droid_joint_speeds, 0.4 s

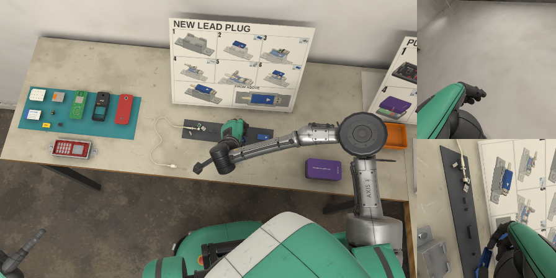R joints 113 12 -117 108 61 -93 77, 462 -51 52, 1 -60 -80, 99 14 -9, 19, tips 17 23 107, 17 69 108, 6 45 64, -10 41 58, -22 41 52. L joints -39 12 74 121 143 -38 -6, 263 548 248, 88 -48 6, -43 -83 -35, 96, tips 15 12 123, 21 -106 124, 4 -106 125, -13 -107 122, -28 -104 102. Torso joints 239. Camera 166 113 1012, 30 -5 -95, -14 -99 1

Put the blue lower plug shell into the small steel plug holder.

[0.08, 0.57, 0.04, 0.56, -0.33, 0.84, -0.59, 0.95, 0.000, 0.000, 0.000, 0.000, 0.000, 0.000, 0.000, 0.000, 0.000, 0.000, 0.000, 0.000, 0.000, 0.000, 0.000, -0.01, 0.00, 0.01, 0.01, 0.01, 0.00, 0.01, 0.00, 0.000, 0.000, 0.000, 0.000, 0.000, 0.000, 0.000, 0.000, 0.000, 0.000, 0.000, 0.000, 0.000, 0.000, 0.000, -0.005]
